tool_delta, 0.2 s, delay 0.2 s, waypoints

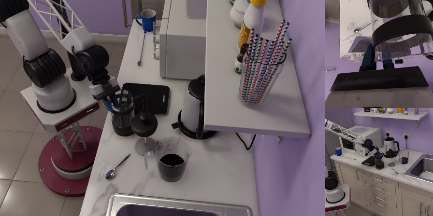R -184 909 761, 34 81 -48, 82 -1 58, 16. Camera 1081, 0 77 64, 100 0 0

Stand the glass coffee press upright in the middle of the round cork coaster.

R506500507498501501530
